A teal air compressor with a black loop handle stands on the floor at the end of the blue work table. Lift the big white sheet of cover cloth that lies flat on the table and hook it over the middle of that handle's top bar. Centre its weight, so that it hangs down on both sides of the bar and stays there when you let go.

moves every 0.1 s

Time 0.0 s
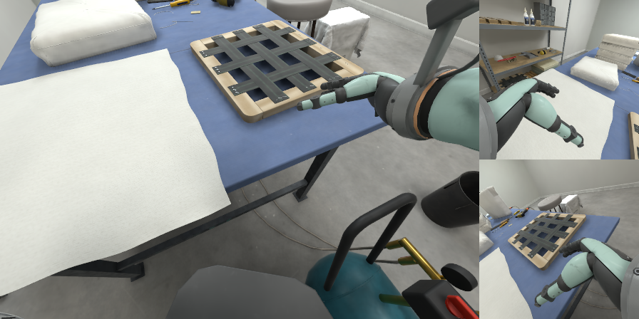C555 R529544310423548543560528575081t513490603i518589604m503590605e619535265 L426507319518564574598489485081t513510603i518411604m503411605e383504249 E509541

R500499499 L500498498
L499499499500500499500
L497500502500498496500
L492503505501495492500
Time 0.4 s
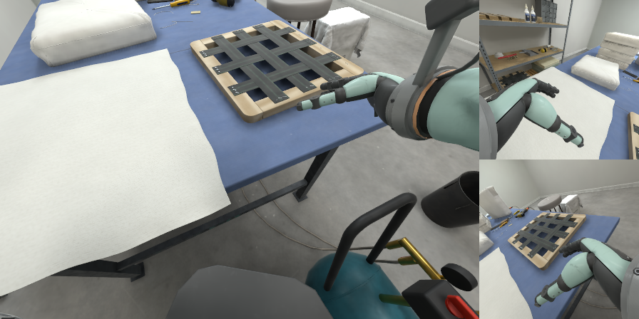C555 R529544310423548543560528575081t513490603i518589604m503590605e619535265 L425507320519563575598485488081t513510603i518411604m503411605e382505249 E509541

L486507509501491486500e496505499
L481511514501487480500e495506497
L476515517501484474500e493510499
L473520520501480469500e492513501
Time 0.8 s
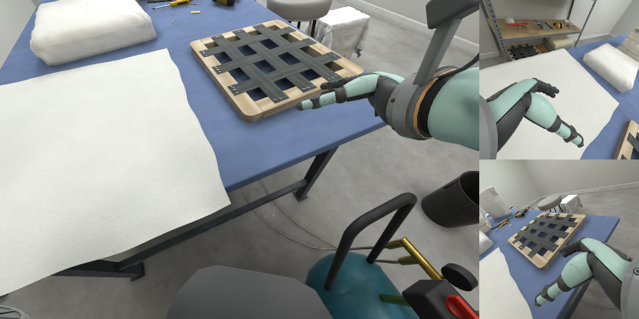C555 R529544310423548543560528575081t513490603i518589604m503590605e619535265 L415513328523555580588452507081t513510603i518411604m503411605e380509248 E509541

L471526522501476465500e492514502
L471533524500472460500e491517503
L473538525499467457500e492518506
L475544525497463455500e493519508
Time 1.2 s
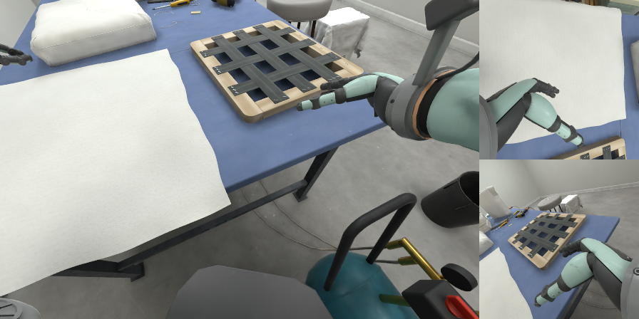C555 R529545310423548543560528575081t513490603i518589604m503590605e619535265 L403529340514543589532413537081t513510603i518411604m503411605e376517250 E509541

L479549525495461454500e494521510
L484550524492459454500e496520513
L490551523490457455500e498519515
L495550521488456457500e500518517
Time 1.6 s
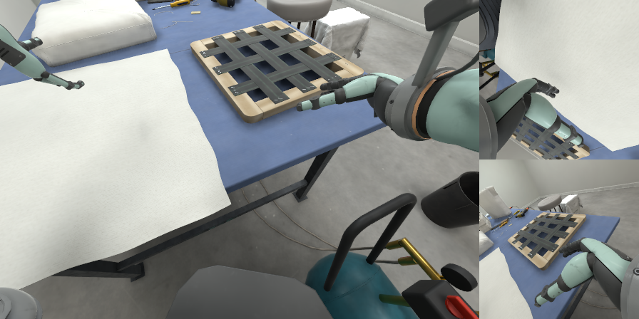C555 R529545310423548543560528575081t513490603i518589604m503590605e619535264 L396553351490552584444427539081t513510603i518411604m503411605e374526255 E509541

L499548520486457459500e502517519
L502543519485459463500e503517518
L504537517485462467500e505513519
L505532515486465471500e506509517
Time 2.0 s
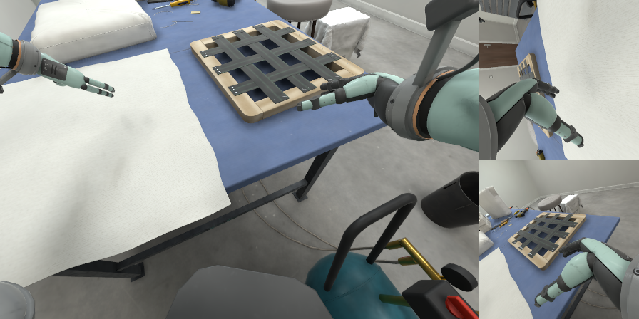C555 R529544310423548543560528575081t513490603i518589604m503590605e619535264 L396571359481575563405471506081t513510603i518411604m503411605e375532262 E509541

L505526513488469476500e506507515
L503519511490474481500e505507513
R501498498 L502514508492480486500e506506510
L502508505494486490500e504504508
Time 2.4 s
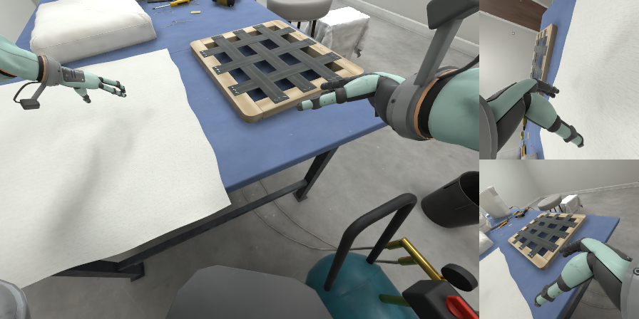C556 R529544309423548543560528575081t513490603i518589604m503590605e619534264 L397582364486590541406500466081t513510603i518411604m503411605e377534267 E509541

L502503503497492494500e504503506
L501500500
L501499498500499500500
hold
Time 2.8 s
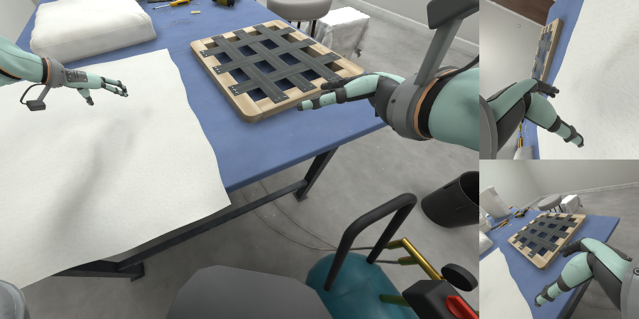C556 R529544309423548543560528575081t513490603i518589604m503590605e619535264 L397583364487592538408503461081t513510603i518411604m503411605e377534268 E509541

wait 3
L501497499
L501496498
hold
L501497498
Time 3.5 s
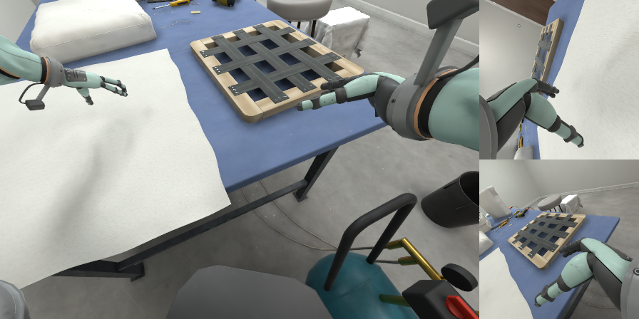C556 R529544310423548543560528575081t513490603i518589604m503590605e619535264 L397582364487592538408503461081t513510603i518411604m503411605e377534268 E509541

hold
hold
L501507499
L501516499
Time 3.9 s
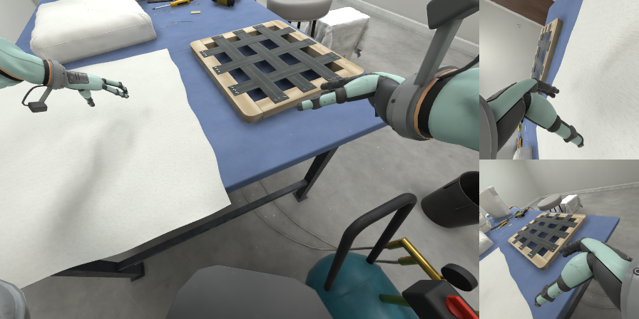C555 R529544310423548543560528575081t513490603i518589604m503590605e619535264 L397585364487592538408503461081t513510603i518411604m503411605e377535268 E509541

L501520499501501500500
L501521499
L501519499
L501516499
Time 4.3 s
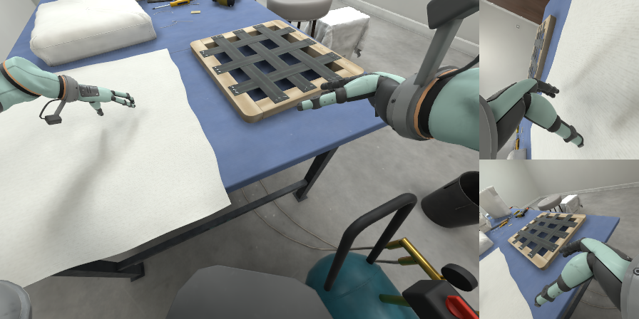C556 R529544309423548543560528575081t513490603i518589604m503590605e619535264 L397594364488591539408504462081t513510603i518411604m503411605e377538269 E509541

L501513498
L501511498
L501509498
L501506499
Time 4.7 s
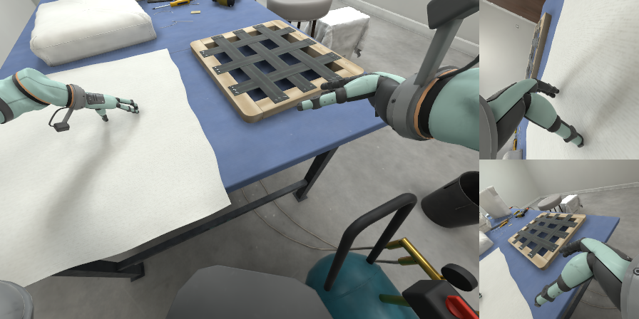C556 R529544310423548543560528575081t513490603i518589604m503590605e619535264 L397600364488591539408504462081t513511603i518411604m503411605e377541270 E509541

L501503499
hold
hold
Lt502495501i501502500m500506500
Lt504488502i501505501m500517501
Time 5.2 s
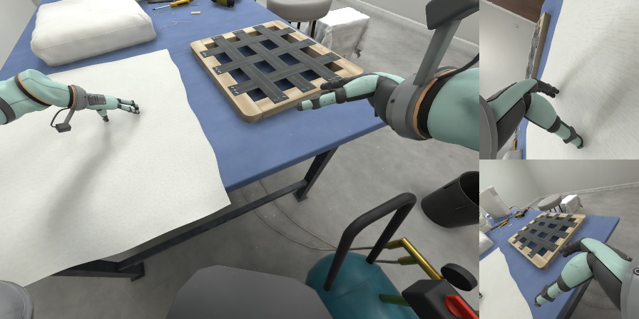C555 R529544310423548543560528575081t513490603i518589604m503590605e619535265 L397600365487591539408503462081t511511603i517411604m503412605e377541270 E509541

Lt505476504i501517504m500517501
Lt505469504i503518504m499513502
Lt505469502i502518503m499511501
Lt506469500i501518502m500511501
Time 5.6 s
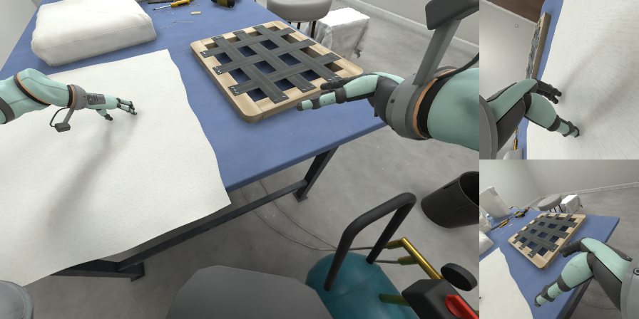C555 R529544310423548543560528575081t513490603i518589604m503590605e619535265 L397599365487591539408503462057t512496606i519421607m503430607e377541271 E509541

Lt506475499i500518501m500512500
Li500518500m501512499
Li500518500m500513498
Li500518499m500510498
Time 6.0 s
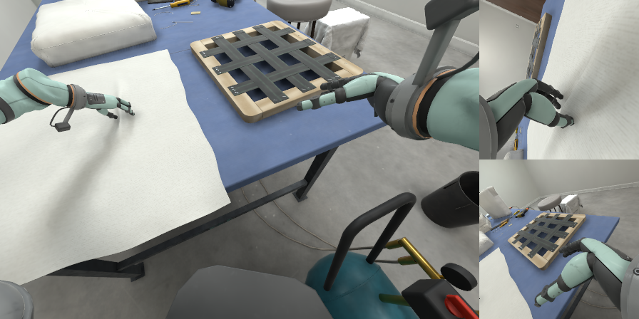C555 R529544310423548543560528575081t513490603i518589604m503590605e618535265 L397599365487591539408504462032t513481607i518429608m503445607e377541271 E509541

Li500517499
Li500518498
hold
L498504499i500517498
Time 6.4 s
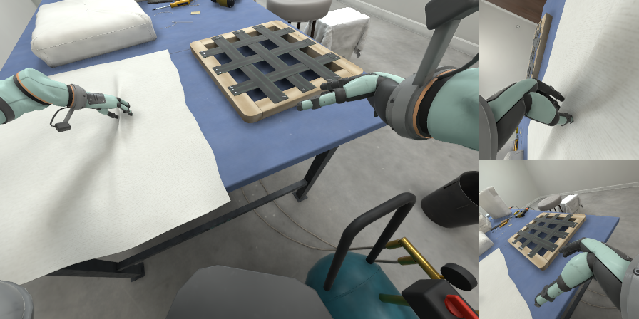C555 R529544310423548543560528575081t513490603i518589604m503590605e618535265 L398599365488591540408504462023t514478606i518436608m503451605e377541271 E509541

L498500499
L498498499i500515498
L499497499i500512498
hold
